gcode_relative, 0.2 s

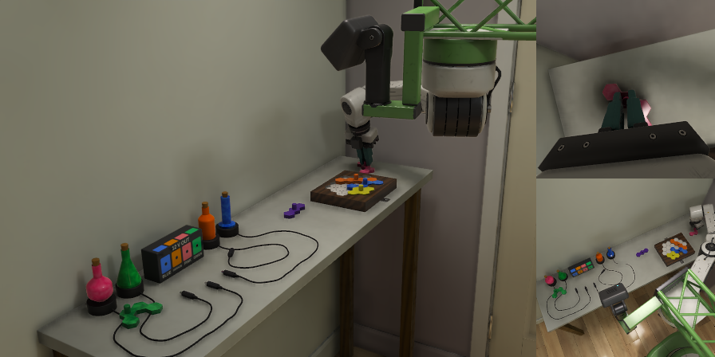R 694 -617 830, -7 -36 -93, -98 20 -1, 12. Base. Camera 142 1310 1484, 40 -85 -34, -91 -42 -4

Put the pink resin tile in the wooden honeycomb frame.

G91 G1 X0.2 Y0.0 Z5.9 A0.0 B0.0 C0.0 S0.0
